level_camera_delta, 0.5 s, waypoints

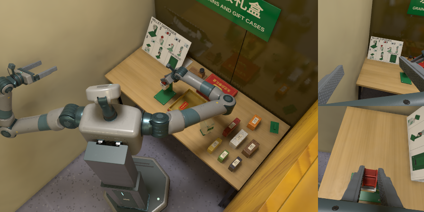R -34 1622 1153, -44 79 43, 70 0 72, 30. L -689 1225 979, 55 37 75, 83 -24 -50, 128. Base. Camera 1848, -4 87 50, 100 4 0

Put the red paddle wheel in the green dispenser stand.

R500514499500500500496 L499500500500500500500 B500500500
